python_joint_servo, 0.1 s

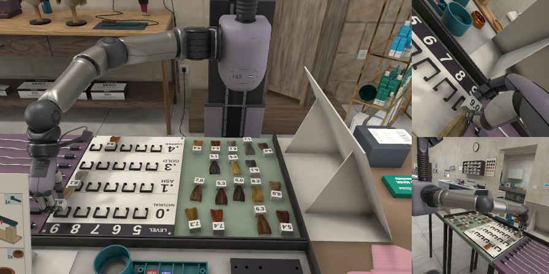R joints 99 65 68 57 -73 -51 -13, 571 -466 911, -11 0 -99, 99 1 -11, 19, tips 12 23 104, 19 55 105, 5 55 105, -9 35 49. Torso joints 754. Base. Camera 1037 -125 1433, -82 0 -58, -1 100 1
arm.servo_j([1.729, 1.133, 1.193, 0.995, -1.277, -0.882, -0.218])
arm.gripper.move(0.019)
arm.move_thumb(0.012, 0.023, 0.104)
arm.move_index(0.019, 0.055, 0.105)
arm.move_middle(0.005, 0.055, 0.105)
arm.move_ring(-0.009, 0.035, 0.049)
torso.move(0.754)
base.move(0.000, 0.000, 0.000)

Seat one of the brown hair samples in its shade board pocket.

arm.servo_j([1.706, 1.134, 1.201, 0.985, -1.247, -0.868, -0.249])
arm.gripper.move(0.004)
arm.move_thumb(0.012, 0.030, 0.102)
arm.move_index(0.019, 0.052, 0.104)
arm.move_middle(0.005, 0.052, 0.104)
arm.move_ring(-0.009, 0.034, 0.050)
